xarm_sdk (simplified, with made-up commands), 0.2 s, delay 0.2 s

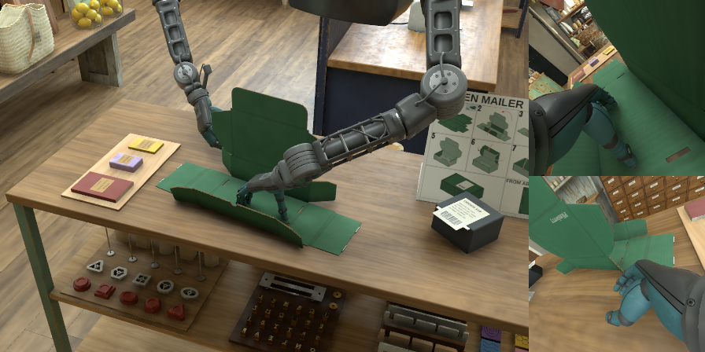R 286 -193 908, -38 75 -54, 91 22 -34, 42, tips 15 18 124, 21 75 125, 4 75 125, -13 75 122. L 479 38 855, -3 -4 -100, -2 100 -4, 96, tips 17 11 124, 21 -101 125, 4 -101 125, -13 -102 122. Base. Camera 1488 665 1776, -70 -44 -57, -53 85 1
right.set_servo_cartesian([285.8, -193.1, 908.3, -147.7, -50.7, 77.5])
right.set_gripper_position(371)
right.move_thumb(14.9, 18.4, 124.4)
right.move_index(20.6, 75.3, 125.1)
right.move_middle(4.4, 75.4, 125.4)
right.move_ring(-12.6, 75.4, 121.5)
left.set_servo_cartesian([478.7, 37.7, 855.1, -177.8, -1.6, -179.2])
left.set_gripper_position(850)
left.move_thumb(17.4, 11.1, 123.5)
left.move_index(21.4, -100.8, 125.1)
left.move_middle(4.5, -100.9, 124.8)
left.move_ring(-12.6, -101.8, 121.7)
base.move(0.0, 0.0, 0.0)

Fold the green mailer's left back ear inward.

right.set_servo_cartesian([285.2, -193.0, 907.7, -147.6, -50.7, 77.5])
right.set_gripper_position(373)
right.move_thumb(15.0, 18.2, 124.5)
left.set_servo_cartesian([476.1, 41.3, 841.5, -177.7, -1.6, -179.1])
left.set_gripper_position(722)
left.move_thumb(15.2, 1.0, 125.8)
left.move_index(20.4, -95.3, 126.7)
left.move_middle(4.4, -98.3, 125.4)
left.move_ring(-12.5, -101.2, 121.6)
base.move(0.2, 0.1, 0.0)
